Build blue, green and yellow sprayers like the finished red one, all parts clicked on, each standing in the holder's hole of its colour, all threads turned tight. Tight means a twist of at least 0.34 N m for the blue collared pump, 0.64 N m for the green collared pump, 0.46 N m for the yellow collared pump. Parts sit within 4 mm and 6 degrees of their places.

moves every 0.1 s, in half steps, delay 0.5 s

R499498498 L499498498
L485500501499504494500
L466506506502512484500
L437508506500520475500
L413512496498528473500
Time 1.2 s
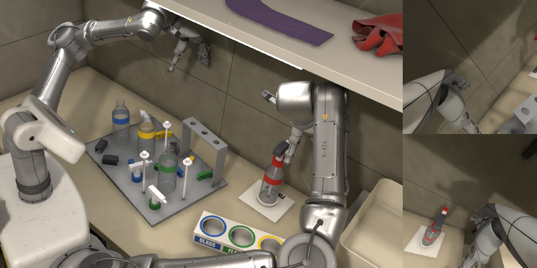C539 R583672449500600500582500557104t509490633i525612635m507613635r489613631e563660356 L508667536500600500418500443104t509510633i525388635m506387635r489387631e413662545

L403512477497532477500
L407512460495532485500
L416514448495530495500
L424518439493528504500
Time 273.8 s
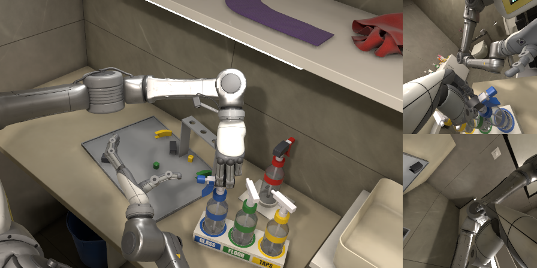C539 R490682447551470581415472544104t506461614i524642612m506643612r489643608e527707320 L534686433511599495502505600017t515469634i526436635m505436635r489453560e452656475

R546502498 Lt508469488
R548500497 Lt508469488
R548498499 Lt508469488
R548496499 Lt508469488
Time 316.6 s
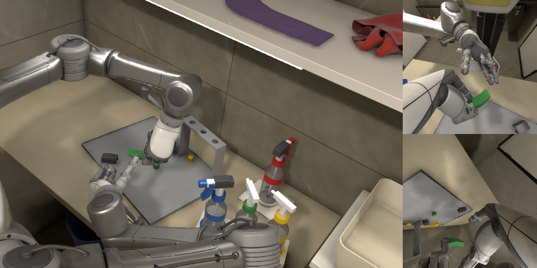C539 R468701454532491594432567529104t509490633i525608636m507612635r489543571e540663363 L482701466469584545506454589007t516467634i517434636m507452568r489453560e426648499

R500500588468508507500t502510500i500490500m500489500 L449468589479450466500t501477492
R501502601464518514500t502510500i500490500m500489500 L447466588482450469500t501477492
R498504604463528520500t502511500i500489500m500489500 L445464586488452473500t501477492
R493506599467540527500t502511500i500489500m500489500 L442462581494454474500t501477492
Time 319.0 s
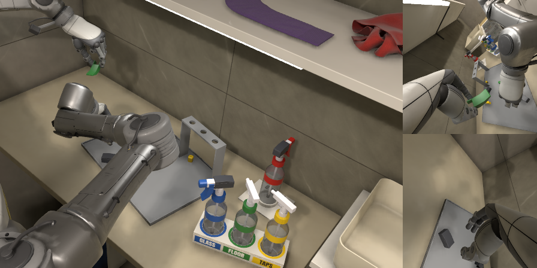C539 R448720504543590495486512598042t514522634i525580635m507580635r489543572e489648418 L438667527519596521406513531007t516467634i517434636m507452568r489453560e326628498

Lt501477492
R503496497 Lt501477492
Lt501477492
Lt501477492
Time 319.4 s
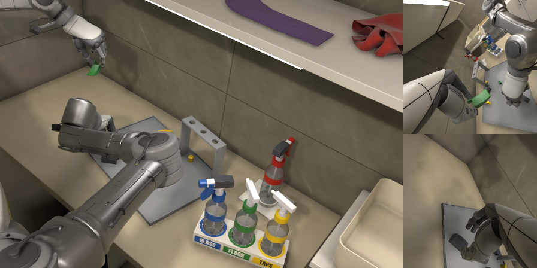C539 R447728503526597497508501600042t514522634i525580635m507580635r489543572e493658415 L439667527519596521406512531007t516467634i517434636m507452568r489453560e326629498

Lt501477492
Lt501477492
R501498496 L499496494t500477492
Lt500477492
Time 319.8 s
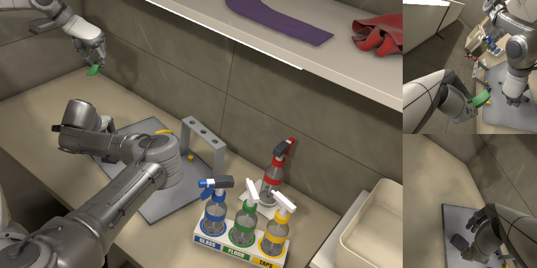C539 R447729503525597498509500600042t514522634i525580635m507580635r489543572e493659415 L438667527519596521406512531007t516467634i517434636m507452568r489453560e326629498

Lt500477492
Lt500477492
Lt500477492
R501502496 Lt500477492
R503514497 Lt500477492
R507526496 Lt500477492
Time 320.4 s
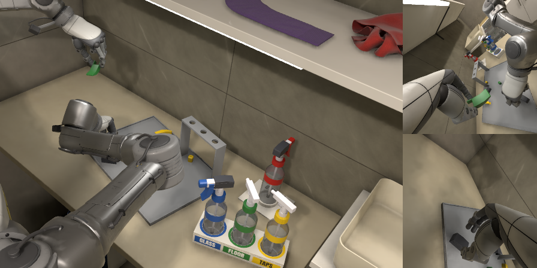C539 R447729502525597498508500600042t514522634i525580635m507580635r489543572e493658415 L438666527519596521406512531007t516467634i517434636m507452568r489453560e326628498

R507532496 Lt500477492
R505532495 Lt500477492
R503528497 Lt500477492
R503520497 Lt500477492
R501510496 Lt500477492
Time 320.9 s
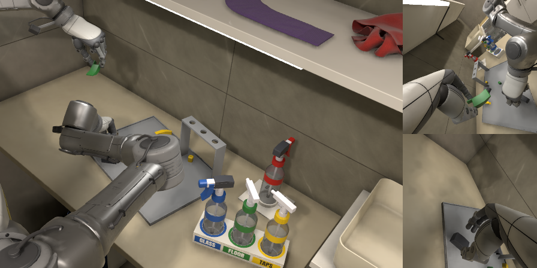C539 R448730502525597498509500600042t514522634i525580635m507580635r489543572e493659414 L438666527519596521406512531007t516467634i517434636m507452568r489453560e326628498

Lt500477492
Lt500477492
Rt500502500i500498500m500498500 Lt500477492
Rt501504500i500496500m500496500 Lt500477492
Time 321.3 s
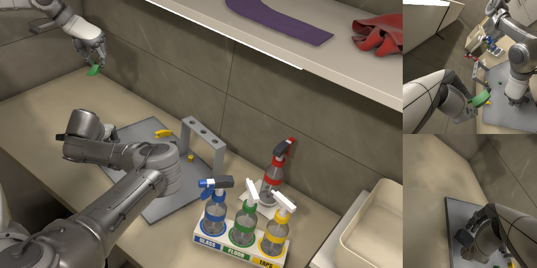C539 R449737502525597498509500600042t514522634i525580635m507580635r489543572e493664414 L438666527519596521406512531007t516467634i517434636m507452568r489453560e326628498

Ri500496500 Lt500477492
Rt501504500i500496500m500496500 Lt500477492
Ri500496500m500496500 Lt500477492
Rt500503500i500496500m500496500 Lt500477492
Rt500503500i500496500m500496500 Lt500477492
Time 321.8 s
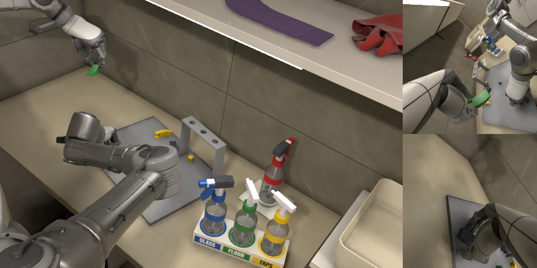C539 R449739502525597498509500600040t514522634i525579635m507579635r489543572e493665413 L438666527519596521406512531007t516467634i517434636m507452568r489453560e326628498

Rt500503500i500496500m500496500 Lt500477492
Rt500503500i500496500m500496500 Lt500477492
Rt500503500i500496500m500496500 Lt500477492
Rt501503500i500496500m500496500 Lt500477492
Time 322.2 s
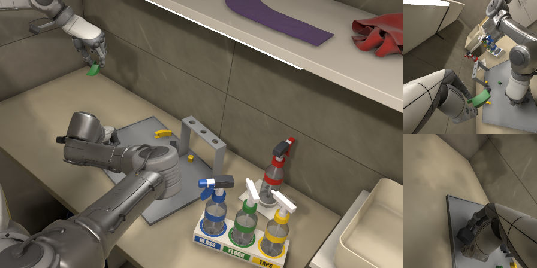C539 R449739502525597498509500600031t515527634i525573635m507574635r489543572e493665413 L438666527519596521406512531007t516467634i517434636m507452568r489453560e326628498

Rt500499500i500495500m500496500 Lt500477492
Rt500504499i500498499m500499499r500500499 Lt500477492
Rt501513497i499496498m500496498r500500497 Lt500477492
Rt502522493i499493497m499493496 Lt500477492
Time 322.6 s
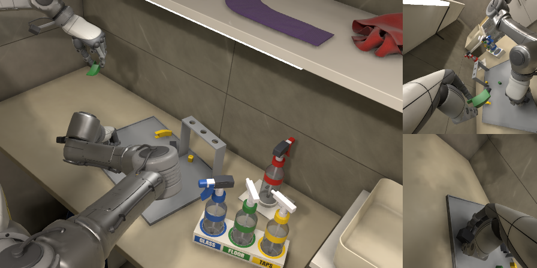C539 R449739502525597498509500600023t515530634i525569635m507569635r489543572e493665413 L438666527519596521406512531007t516467634i517434636m507452568r489453560e326628498

Rt502521493i499491497r500500497 Lt500477492
Rt502520494i499490497m499491497r500500497 Lt500477492
Rt501519495r500500497 Lt500477492
Rt501519494m500490496r500500497 Lt500477492
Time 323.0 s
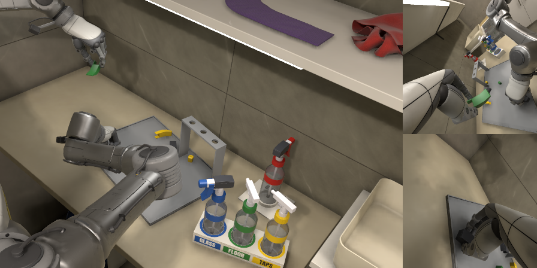C539 R449739502525597498509500600021t515530634i526566635m507567635r489543571e493665413 L438666527519596521406512531007t516467634i517434636m507452568r489453560e326628498

Rt501519494r500501497 Lt500477492
Rt501519494i498490497r500501497 Lt500477492
R499490498t501519494r500501497 Lt500477492
R496468499t501519494r500501497e499476504 Lt500477492
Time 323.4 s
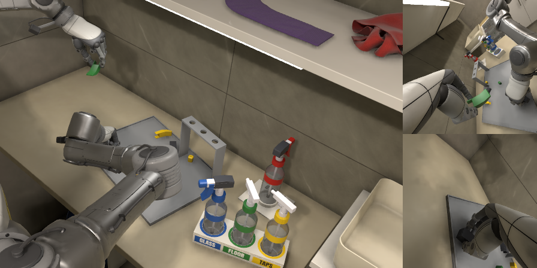C539 R449739502525597498509500600018t516533633i526567635m506567635r489543567e493665413 L438666527519596521406512531007t516467634i517434636m507452568r489453560e326628498

R493448496t501519494e501464506 Lt500477492
R493442488498496500500t501519494r500501499e510460500 Lt500477492
R497448470494486501500t501519494r500502499e527460492 Lt500477492
R506460440483468502500t501519494 Lt500477492
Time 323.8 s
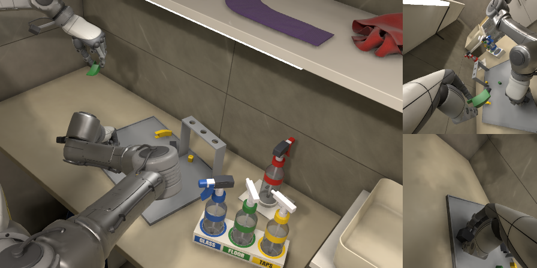C539 R449739502525597498509500600018t516533634i526566635m507567635r489544563e493665413 L438666527519596521406512531007t516467634i517434636m507452568r489453560e326628498

R514470413475452502500t501519494 Lt500477492
R525476399471444501500t501519494 Lt500477492
R534474397469444499500t501519494 Lt500477492i504522492
R542472399468446495500t501519494e555428457 L499498498t499477492
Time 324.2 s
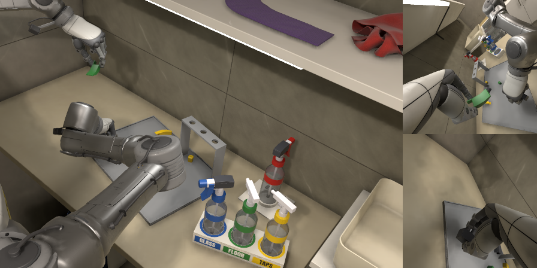C539 R448729501525597498506501600018t516533634i526566635m507567635r489545561e494659414 L438666527519596521406513531007t516467634i517434636m507452568r489453560e326628498

R548472400467446492500t501519494e544424461 Lt499477492e505506503
R551472403467448492500t501519494e539430458 Lt499477492
R553472405469450493500t501519494e532444460 Lt499477492
R556466408468450495500t501519494e530446458 Lt499477492
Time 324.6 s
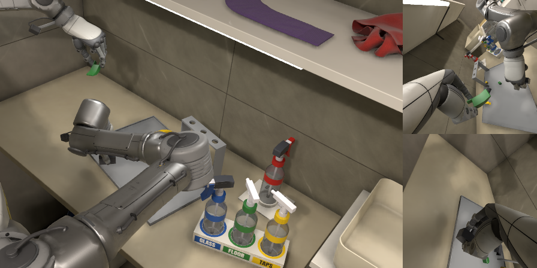C539 R452723483527596490472517594018t516533634i526566635m507567635r489547560e508649407 L439666527519596521406513531007t516467634i517434636m507452568r489453560e326628498

R559468407468452495500t501519494e528454457 Lt499477492
R559466407470452497500t501519494e529460453 Lt499477492
R561464407469452499500t501519494 Lt499477492
R562464410467452501500t501519494 Lt499477492
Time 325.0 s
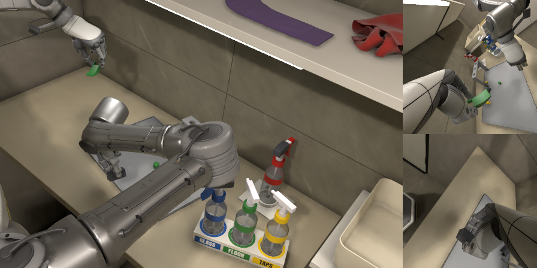C539 R462717462537591482441538571018t516533634i526566635m507567635r489547560e519635397 L438666527519596521406513531007t516466634i517434636m507452568r489453560e326628498

R563462412468452505500t501519494 Lt500477492
R565460414467452511500t501519494 Lt500477492
R567456415468452515500t501519494 Lt500477492
R572454420470454524500t501519494e528494441 Lt500477492
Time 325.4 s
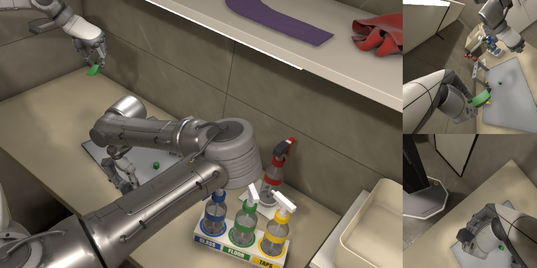C539 R475710443547586480423551537018t516533634i526566635m507567635r489547560e526624387 L439666527519596521406513531007t516466634i517434636m507452568r489453560e326628498

R577452425472458533500t501519494 Lt500477492
R585448435478462542500t501519494 Lt500477492
R592448447485466548500t501519494 Lt500477492
R603448464498476555500t501519494 Lt500477492
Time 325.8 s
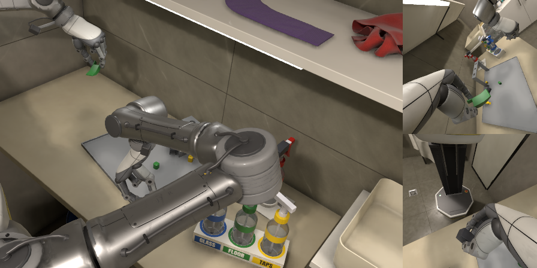C539 R488702425550584479414551496018t516533634i526566635m507567635r489547560e533620375 L438666527519596521406513531007t516466634i517434636m507452568r489453560e326628498

R608450484510486556500t501519494e520524439 Lt500477492
R612458503524498549500t501519494e515524452 Lt500477492
R610468521532510538500t501519494e512526468 Lt500477492
R607480533535518527500t501519494e508526483 Lt500477492
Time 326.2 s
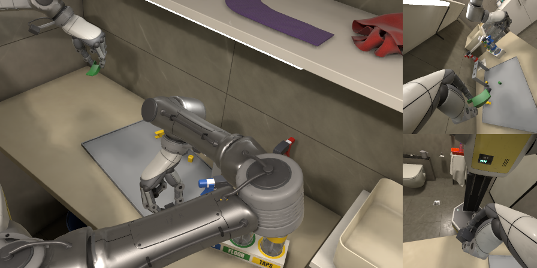C539 R504692411534592479410525463018t516533634i526566635m507567635r489547560e540620359 L438666527520596521406513531007t516466634i517434636m507452568r489453560e326628498

R604488540536522514500t501519494 Lt500477492
R596496545532526505500t501519494 Lt500477492
R584500544527526500500t501519494 Lt500477492
R564504533521522497500t501519494e501512513 Lt500477492
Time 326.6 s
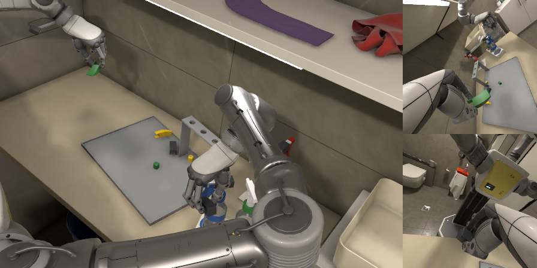C539 R525682410499600492410496457018t516533634i526566635m507567635r489547560e544625344 L439666527519596521406512531007t516466634i517434636m507452568r489453560e326628498

R541504520513514495500t500519494 Lt500477492
R519502506t500519494 Lt500477492
R504500499502502499500t500519494 Lt500477492
Rt500519494 Lt500477492
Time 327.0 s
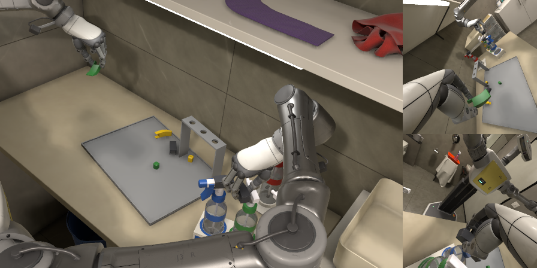C539 R545680420489598516405494471018t516533634i526566635m507567635r489547560e546630342 L439666527519596521406512531007t516466634i517434636m507452568r489453560e326628498

Rt500519494 Lt500477492
Rt500519494 Lt500477492
Rt500519494 Lt500477492
Rt500519494 Lt500477492
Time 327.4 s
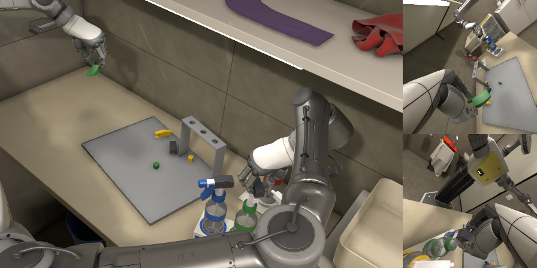C539 R553681425493597525402498478018t516533634i526566635m507567635r489547560e546631343 L439666527519596521406512531007t516466634i517434636m507452568r489453560e326628498

Rt500520493i498489496 Lt500477492
R495502495503502488500t501527490i498486495m499487494 Lt500477492
R487506493506502473500t502528489i498485495 Lt500477492
R483504492510502465500t502529489i498484495m499485494 Lt501477492
R485504492509502469500t502529489 Lt501477492
R491506494505502481500t502529489i497484494 Lt501477492
R497508495502500492500t502529488 Lt501477492
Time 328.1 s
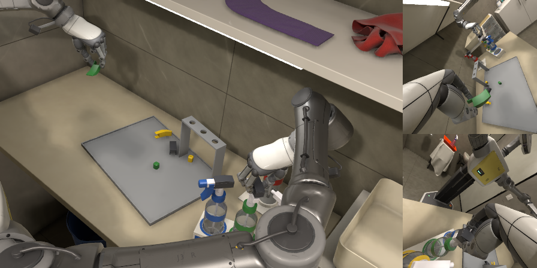C539 R553681425493597525402499478018t516533634i525566635m507567635r489547560e546631343 L439666527519596521406512531007t516466634i517434636m507452568r489453560e326628498

R502506499t502530488 Lt501477492
Rt502530488 Lt501477492
R503500497t502530488 Lt501477492
R505498497t502530488 Lt501477492
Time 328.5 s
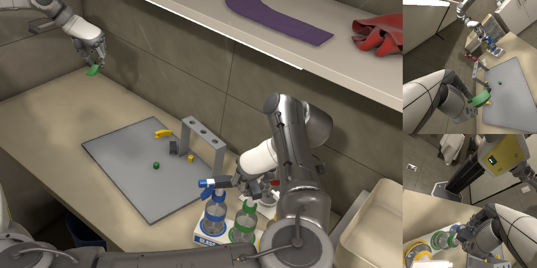C539 R551682424515594530404522480017t516533634i526566636m507566635r489547560e546628334 L438666527519596521406512531007t516466634i517434636m507452568r489453560e326628498

R507500497498500510500t502530488e499502520 Lt501477492
R508502500495500523500t502529489 Lt501477492
R510506500495500532500t502529489 Lt501477492
R508510500494500534500t502530488 Lt501477492
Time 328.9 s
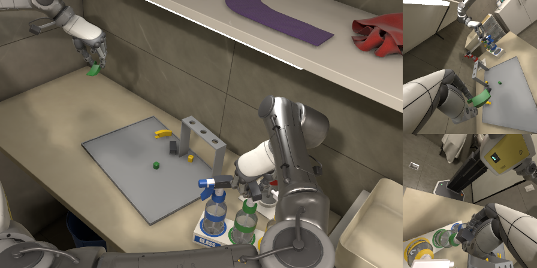C539 R551684424517594530405523480017t516533634i526566635m507566635r489547560e546628333 L439666527519596521406512531007t516466634i517434636m507452568r489453560e326628498

R504512499494500525500t502530488 Lt501477492
R500510500t502530488 Lt501477492
R497506497t502530489 Lt501477492
Rt502530489 Lt501477492
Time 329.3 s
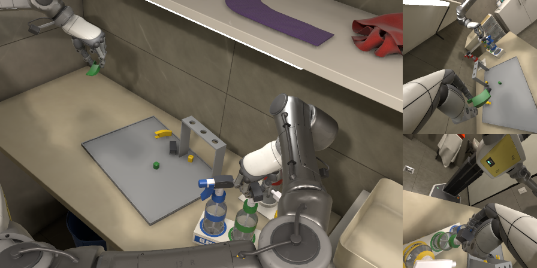C539 R552684424506596528403512480017t516533634i526566635m507566635r489547560e546629336 L438666527519596521406512531007t516466634i517434636m507452568r489453560e326628498

Rt502530488 Lt501477492
Rt502530488m499486493 Lt501477492
R500500498t502530488 Lt501477492
Rt502530488 Lt501477492
